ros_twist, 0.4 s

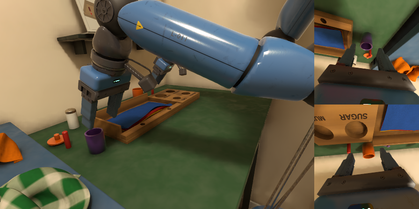R 652 -54 95, 60 10 -79, -18 98 -1, 71. L 500 332 104, 42 4 -91, -9 100 0, 59. Base. Camera 170 531 249, 59 -74 -33, -79 -61 -6

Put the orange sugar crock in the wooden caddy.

right_twist: {linear: {x: 0.038, y: 0.007, z: -0.003}, angular: {x: 0.01, y: 0.02, z: 0.00}}
right_gripper: {position: 0.071}
left_twist: {linear: {x: 0.019, y: 0.001, z: -0.018}, angular: {x: 0.00, y: 0.00, z: 0.00}}
left_gripper: {position: 0.059}
cmd_vel: {linear: {x: 0.000, y: 0.000}, angular: {z: 0.000}}
